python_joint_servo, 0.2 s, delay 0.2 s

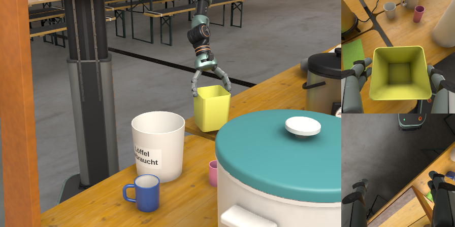R joints 57 0 58 0 -115 -90, 656 -236 431, 0 0 -100, 0 100 0, 126, tips 0 -75 146, 12 74 147, -12 74 147. L joints -42 62 102 16 -28 143, 368 530 185, 55 17 -82, 20 -98 -7, 115, tips 0 69 144, 12 -64 147, -12 -62 146. Torso joints 929. Camera 1894 291 771, -91 5 -40, 6 100 -1
right.servo_j([0.996, 0.000, 1.012, 0.000, -2.008, -1.571])
right.gripper.move(0.126)
right.move_thumb(0.000, -0.075, 0.146)
right.move_index(0.012, 0.074, 0.147)
right.move_middle(-0.012, 0.074, 0.147)
left.servo_j([-0.731, 1.076, 1.778, 0.271, -0.491, 2.491])
left.gripper.move(0.115)
left.move_thumb(0.000, 0.069, 0.144)
left.move_index(0.012, -0.064, 0.147)
left.move_middle(-0.012, -0.062, 0.146)
torso.move(0.929)

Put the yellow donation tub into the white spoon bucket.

right.servo_j([0.995, 0.000, 1.015, 0.000, -2.010, -1.571])
left.servo_j([-0.526, 1.065, 1.908, 0.431, -0.766, 2.342])
left.gripper.move(0.098)
left.move_thumb(0.000, 0.054, 0.147)
left.move_middle(-0.012, -0.054, 0.148)
